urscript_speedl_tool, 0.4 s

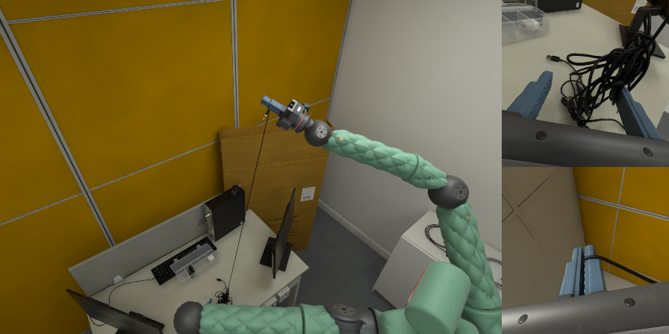R 50 414 865, -86 -44 28, -25 82 51, 2. L -177 1598 751, 27 28 92, 96 -3 -27, 77. Camera 1702, 0 63 78, 100 -1 0

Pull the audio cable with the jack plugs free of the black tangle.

speedl(in_tool([-0.005, 0.008, -0.005, 0.00, 0.00, 0.00]), a=5) # right
rq_move(255) # right
speedl(in_tool([0.015, -0.021, 0.026, 0.00, 0.00, 0.00]), a=5) # left
rq_move(77) # left
